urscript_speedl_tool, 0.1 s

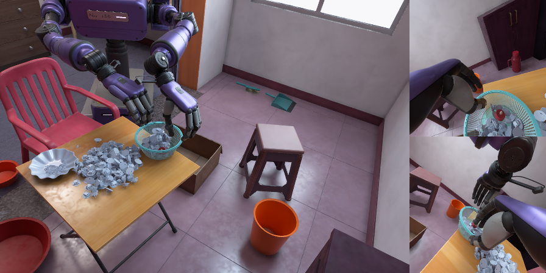R -229 815 1121, 27 95 -14, 85 -31 -43, 46, tips 26 46 218, 36 118 219, 7 118 219, -22 119 213, -48 123 191. L -40 816 1018, -1 97 -22, -91 8 41, 43, tips 26 -47 217, 37 -117 219, 7 -116 219, -22 -117 213, -48 -121 191. Camera 1510, 7 62 78, 99 -10 0

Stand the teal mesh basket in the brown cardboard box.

speedl(in_tool([-0.003, 0.002, 0.070, 0.00, 0.00, 0.00]), a=5) # right
rq_move(199) # right
set_thumb([0.000, 0.000, 0.000]) # right
set_index([0.000, 0.000, 0.000]) # right
set_middle([0.000, 0.000, 0.000]) # right
set_ring([0.000, 0.000, 0.000]) # right
set_little([0.000, 0.000, 0.000]) # right
speedl(in_tool([-0.002, 0.005, 0.076, 0.00, 0.00, 0.00]), a=5) # left
rq_move(198) # left
set_thumb([0.000, -0.030, -0.010]) # left
set_index([0.000, 0.020, -0.010]) # left
set_middle([0.000, 0.000, 0.000]) # left
set_ring([0.000, 0.000, 0.000]) # left
set_little([0.000, 0.000, 0.000]) # left
